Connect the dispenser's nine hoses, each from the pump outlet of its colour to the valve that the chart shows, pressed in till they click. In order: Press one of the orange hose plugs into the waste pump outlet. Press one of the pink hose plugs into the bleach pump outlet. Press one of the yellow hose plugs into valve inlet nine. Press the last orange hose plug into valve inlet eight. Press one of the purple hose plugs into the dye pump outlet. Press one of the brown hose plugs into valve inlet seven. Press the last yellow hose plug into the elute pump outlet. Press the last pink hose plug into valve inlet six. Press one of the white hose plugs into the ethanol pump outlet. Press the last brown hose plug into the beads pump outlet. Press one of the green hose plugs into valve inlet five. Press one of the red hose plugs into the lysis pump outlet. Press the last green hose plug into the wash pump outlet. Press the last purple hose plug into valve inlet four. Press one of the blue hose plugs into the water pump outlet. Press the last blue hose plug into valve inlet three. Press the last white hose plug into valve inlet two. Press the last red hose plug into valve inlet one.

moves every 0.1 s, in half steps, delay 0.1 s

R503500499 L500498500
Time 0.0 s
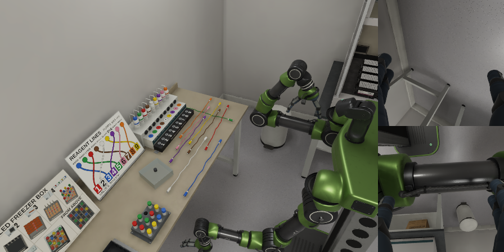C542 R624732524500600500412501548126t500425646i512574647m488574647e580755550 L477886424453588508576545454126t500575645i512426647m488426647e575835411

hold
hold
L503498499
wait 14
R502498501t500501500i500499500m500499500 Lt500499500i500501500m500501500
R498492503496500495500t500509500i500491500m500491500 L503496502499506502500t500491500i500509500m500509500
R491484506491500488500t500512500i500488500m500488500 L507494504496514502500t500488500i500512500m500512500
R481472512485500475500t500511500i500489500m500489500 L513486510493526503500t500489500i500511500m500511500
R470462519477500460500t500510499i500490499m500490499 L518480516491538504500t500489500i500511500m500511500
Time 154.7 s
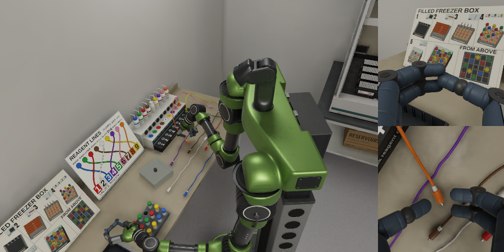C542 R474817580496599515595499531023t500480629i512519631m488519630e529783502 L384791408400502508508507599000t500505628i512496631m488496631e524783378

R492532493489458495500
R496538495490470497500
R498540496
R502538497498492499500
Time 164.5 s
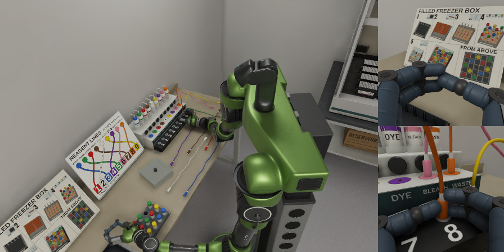C542 R464816640439499579579494561003t500492624i512511631m488513632e526770536 L384792407400502508508507599000t500505628i512496631m488496631e524783378

hold
R504494498
hold
hold
hold
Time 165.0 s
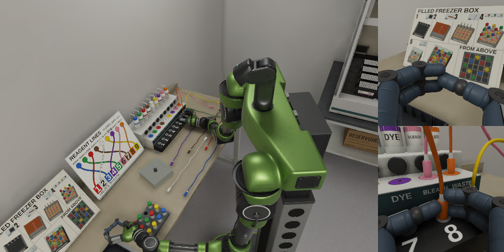C542 R464816640439499579579495561003t500492624i512511631m488513632e527772533 L384791408400502508508507599000t500505628i512496631m488496631e524783378

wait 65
Rt500515490i500483489m500481488
Rt500507496i500491493m500489492
Rt500495503i500502498m500500497
Rt500488505i500508500m500506499
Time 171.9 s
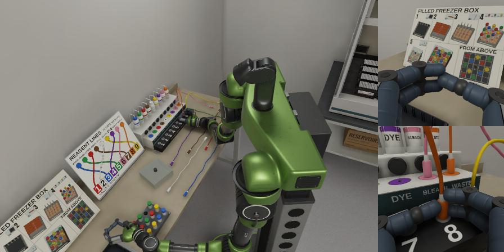C542 R464816640439499579579495561003t500492624i512511631m488513632e527772533 L384791408400502508508507599000t500505628i512496631m488496631e524783378

Rt500487505i500508500m500506499
Rt500488505i500507501m500506500
Rt500496501i500503500m500503500
Rm500501500
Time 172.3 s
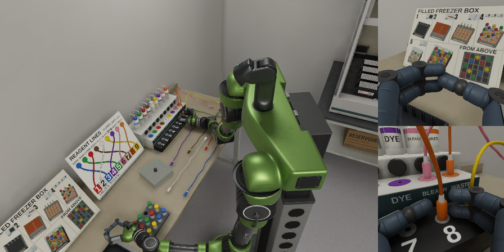C542 R464815640439499579579495561022t500479629i512519631m488519631e527772533 L384791408400502508508507599000t500505628i512496631m488496631e524783378

R502498497t500502499m500499500
R504496493
R510494487
R515488479
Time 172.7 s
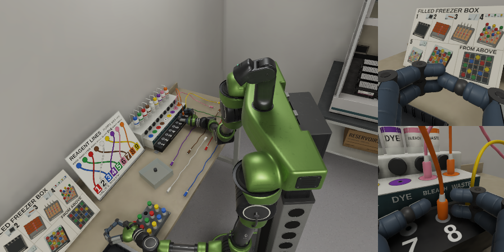C542 R464815640439499579579495561023t500479629i512519630m488519630e527772533 L384791408400502508508507599000t500505628i512496631m488496631e524783378

R520482470
R526472462
R529464452
R533454443
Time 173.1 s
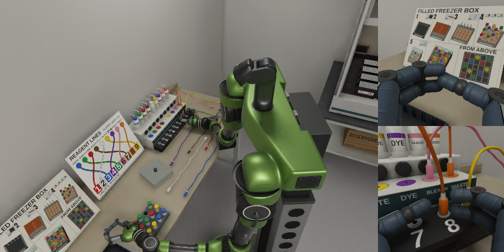C542 R467813635439499579579495561023t500479629i512519630m488519630e529776526 L384791408400502508508507599000t500505628i512496631m488496631e524783378

R532446435
R532442428499498502500
R528440423496498500500
R521444419489496498500
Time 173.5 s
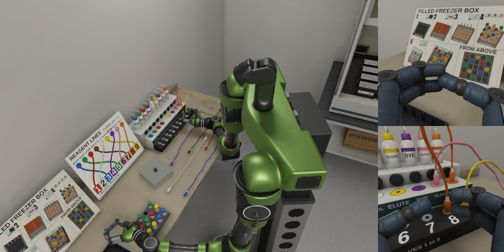C542 R472805625439500579579495561023t500479629i512519630m488519630e532781512 L384791408400502508508507599000t500505628i512496631m488496631e524783378

R510450415480494495500
R497460409467492492500
R484472406456492487500
R475482403448494482500
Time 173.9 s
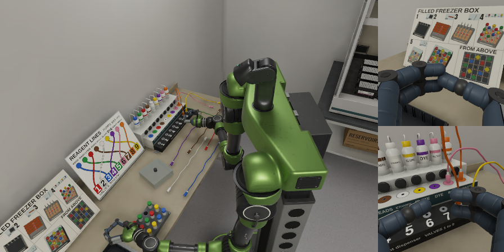C542 R473798612436512576577500564023t500479629i512519630m488519630e534784497 L384791408400502508508507599000t500505628i512496631m488496631e524783378

R470490402441496478500
R467496400437498476500
R465500399436502475500
R466502398434506474500
